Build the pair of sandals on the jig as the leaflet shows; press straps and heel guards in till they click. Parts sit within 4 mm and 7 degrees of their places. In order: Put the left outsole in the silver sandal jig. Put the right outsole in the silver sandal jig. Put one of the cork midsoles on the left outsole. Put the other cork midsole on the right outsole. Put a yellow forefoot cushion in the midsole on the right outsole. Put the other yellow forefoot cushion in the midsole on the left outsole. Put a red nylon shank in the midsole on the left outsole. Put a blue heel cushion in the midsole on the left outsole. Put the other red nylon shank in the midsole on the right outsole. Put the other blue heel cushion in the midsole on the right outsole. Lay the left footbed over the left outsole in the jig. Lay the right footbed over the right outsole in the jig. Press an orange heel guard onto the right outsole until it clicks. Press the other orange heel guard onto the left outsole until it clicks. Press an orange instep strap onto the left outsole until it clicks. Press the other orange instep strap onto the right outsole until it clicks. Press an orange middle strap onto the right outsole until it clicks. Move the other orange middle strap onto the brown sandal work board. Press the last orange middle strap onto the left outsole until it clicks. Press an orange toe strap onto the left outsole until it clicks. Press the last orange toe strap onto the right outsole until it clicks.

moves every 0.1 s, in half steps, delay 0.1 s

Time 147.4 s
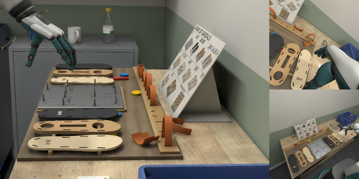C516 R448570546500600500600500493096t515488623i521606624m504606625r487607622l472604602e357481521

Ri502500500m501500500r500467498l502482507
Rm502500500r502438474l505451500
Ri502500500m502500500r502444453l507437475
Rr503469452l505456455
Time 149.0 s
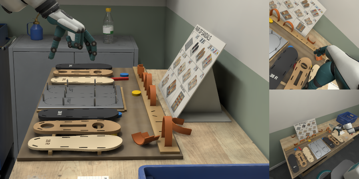C516 R460570576500600500599500512096t515488623i524605624m506606625r490540567l479539560e374481533

B490519579
B489520583
B489520583
B489520583
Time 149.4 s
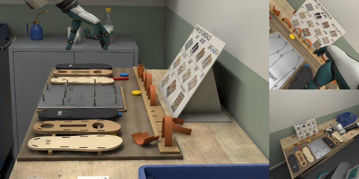C516 R466570614500600500594500534096t515488623i524605624m506606625r490540566l479539560e392481552

B490520580
B490519576
B491518570
B492516564
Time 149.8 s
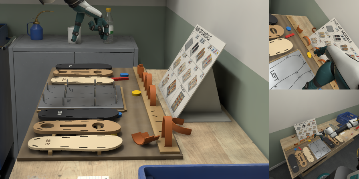C516 R463570653500600500584500555096t515488623i524605624m506606625r490540566l479539560e405481576

B493513555
Rr500501500 B494511546
B496509536
B497506524
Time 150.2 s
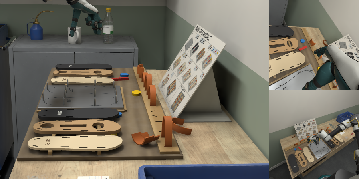C516 R457570677500600500574500567096t515488623i524605624m506606625r490540566l479539560e412481594

B498503513
hold
hold
hold
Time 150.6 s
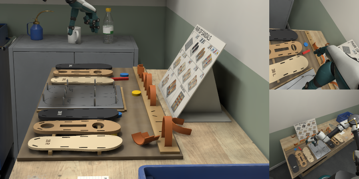C516 R455570683500600500572500569096t515488623i524605624m506606625r490540567l479539560e413481599

hold
hold
R496510527500492500500t500501500i500497501
R494524550500482500500t500509502i500493502m500495500r500500498l500500499
